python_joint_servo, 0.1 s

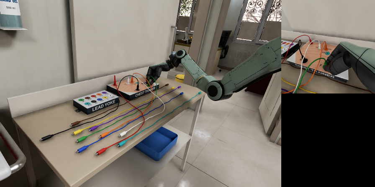R joints 6 32 81 41 -86 -5, 720 120 60, -19 54 -82, 95 32 -1, 0, tips 18 44 148, 22 68 151, 8 55 76, -13 52 67. Torso joints 549. Base. Camera -114 749 424, 76 -52 -40, -53 -85 9
arm.servo_j([0.100, 0.559, 1.418, 0.720, -1.507, -0.079])
arm.gripper.move(0.000)
arm.move_thumb(0.018, 0.044, 0.148)
arm.move_index(0.022, 0.068, 0.151)
arm.move_middle(0.008, 0.055, 0.076)
arm.move_ring(-0.013, 0.052, 0.067)
torso.move(0.549)
base.move(0.000, 0.000, 0.000)

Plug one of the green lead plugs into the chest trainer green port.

arm.servo_j([0.098, 0.559, 1.413, 0.713, -1.512, -0.077])
arm.move_thumb(0.019, 0.060, 0.143)
arm.move_index(0.025, 0.051, 0.145)
arm.move_ring(-0.013, 0.051, 0.068)
